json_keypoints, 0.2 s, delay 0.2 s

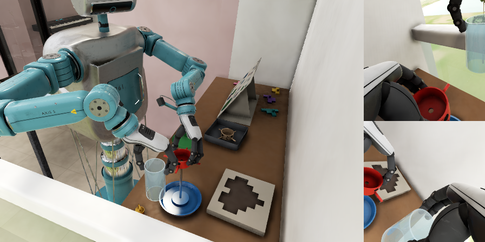R 495 -331 308, 0 0 -100, 92 39 0, 49, tips 16 15 124, 24 78 125, 6 79 125. L 496 -175 227, -13 -40 -91, -95 31 0, 59, tips 15 -10 125, 21 -84 126, 4 -84 125. Base. Camera 767 -711 757, -38 74 -55, 88 47 3
{"right": {"points": [495.5, -331.4, 427.7, 463.9, -344.4, 307.7, 526.9, -317.6, 307.8], "thumb": [15.5, 14.6, 124.2], "index": [24.1, 77.6, 125.2], "middle": [6.0, 78.6, 125.4]}, "left": {"points": [511.9, -126.5, 336.0, 458.3, -162.5, 227.4, 533.2, -187.3, 227.4], "thumb": [15.3, -9.8, 124.6], "index": [20.9, -83.8, 125.5], "middle": [3.5, -83.7, 125.1]}, "base": [0.0, 0.0, 0.000]}

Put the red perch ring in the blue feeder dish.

{"right": {"points": [495.4, -331.3, 427.7, 470.6, -341.5, 307.7, 520.1, -320.5, 307.7], "thumb": [17.2, 33.8, 121.1], "index": [22.7, 67.6, 124.1], "middle": [6.0, 70.8, 123.9]}, "left": {"points": [512.8, -124.9, 324.4, 466.1, -164.2, 216.3, 526.9, -184.4, 216.4], "thumb": [16.2, -27.8, 122.7], "index": [20.3, -70.3, 124.6], "middle": [3.8, -77.6, 124.2]}}
